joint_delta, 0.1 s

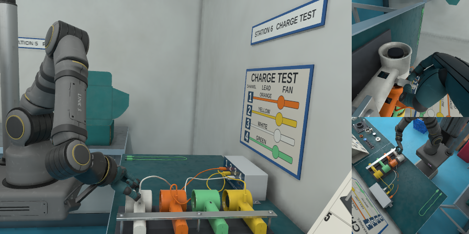R joints 28 27 -34 123 -108 -86 -31, 367 -178 76, 78 3 -63, 2 100 7, 3, tips 14 28 90, 15 48 92, 6 37 53. Torso joints 445. Base. Camera 345 -799 356, 15 98 -14, 99 -14 5

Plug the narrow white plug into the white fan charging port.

R502505501502502501494497t501504498i501496498m500500501 B500500500
